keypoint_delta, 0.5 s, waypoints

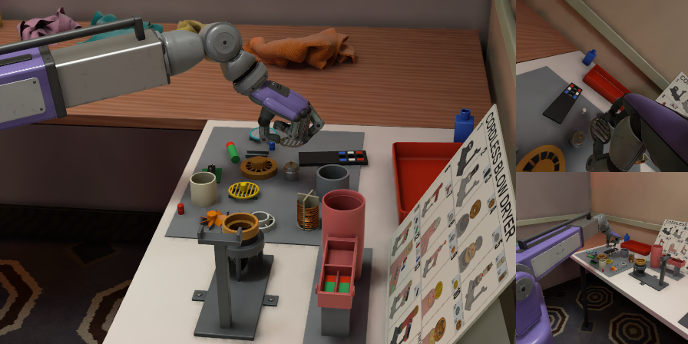R 34 715 1369, 3 100 0, 99 -3 -15, 16, tips 17 22 105, 17 73 105, 6 32 73, -8 29 67, -17 30 59. Base. Camera 795, -2 49 87, 100 4 0

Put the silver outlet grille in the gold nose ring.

R435477304516499495488500504t500504499i500496499m500500500r500500498l501500501 B500500500
